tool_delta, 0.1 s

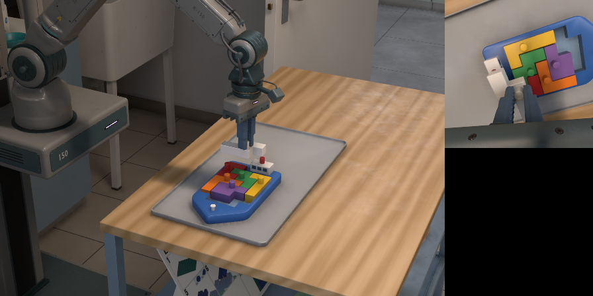R 55 771 1503, 0 100 0, -65 0 -76, 12. Base. Camera 885, 0 46 89, 100 0 0

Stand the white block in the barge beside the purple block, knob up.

R524551502500500501488 B500500500
